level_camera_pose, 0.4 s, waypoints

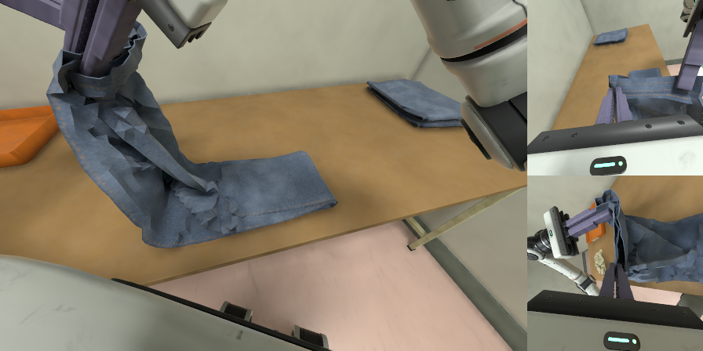R -199 61 225, -77 62 15, 61 79 -11, 5. L -245 62 357, 75 55 37, 38 10 -92, 7. Base. Head 15 48. Camera 1183, 0 74 67, 100 0 0
R450515306423562515561579489005 L439516339575555537538510408007 B500500500 E500500

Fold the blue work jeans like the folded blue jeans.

R450517306422561514560579489000 L438517339575555537538510408006 E499500
